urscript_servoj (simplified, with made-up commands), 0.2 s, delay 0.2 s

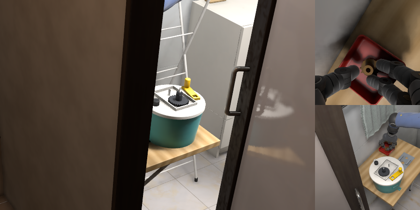R joints 98 42 -123 67 -52 12 -101, 994 -496 40, 24 5 -97, -73 -64 -22, 20, tips 0 -26 176, 15 24 178, -15 9 177. Torso joints 636. Base. Camera 1647 1129 1083, -42 -75 -50, -89 44 10
servoj([1.7135, 0.7361, -2.1502, 1.1635, -0.9096, 0.2037, -1.7627])
rq_move(222)
set_thumb([0.000, -0.026, 0.176])
set_index([0.015, 0.024, 0.178])
set_middle([-0.015, 0.009, 0.177])
set_torso([0.636])
set_base([0.000, 0.000, 0.0000])

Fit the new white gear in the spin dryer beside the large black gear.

servoj([1.7239, 0.7402, -2.1490, 1.1710, -0.9187, 0.2042, -1.7623])
rq_move(215)
set_thumb([0.000, -0.026, 0.177])
set_index([0.015, 0.025, 0.178])
set_middle([-0.015, 0.024, 0.177])
